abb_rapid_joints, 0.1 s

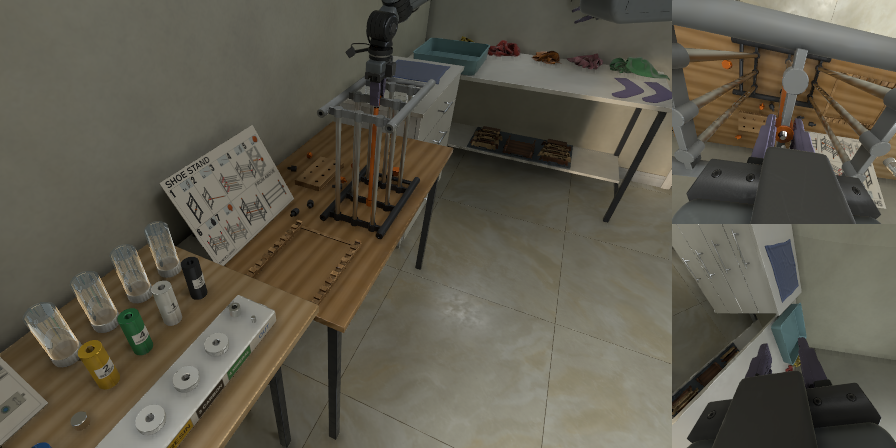R joints 2 55 -2 121 -48 -13 -28, 520 -253 468, 67 55 -50, 37 34 87, 40. L joints 52 108 -125 43 -30 55 -77, -86 886 395, 1 0 -100, -76 64 -1, 24. Torso joints 625. Base. Camera -1233 1276 862, 76 -18 -62, -22 -98 0
T_ROB_R: MoveAbsJ [2.3,55.0,-1.9,120.5,-47.7,-12.6,-28.3], vmax, fine, tool0;
T_ROB_R: g_MoveTo 39.9;
T_ROB_L: MoveAbsJ [51.9,108.5,-125.5,43.3,-30.5,54.7,-76.8], vmax, fine, tool0;
T_ROB_L: g_MoveTo 24.4;
Set_torso [625.2];
Set_base [0.0,0.0,0.0];

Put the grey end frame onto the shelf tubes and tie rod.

T_ROB_L: MoveAbsJ [54.1,107.9,-127.8,43.5,-29.4,53.8,-76.1], vmax, fine, tool0;
T_ROB_L: g_MoveTo 0.0;
Set_base [-0.1,0.1,0.0];
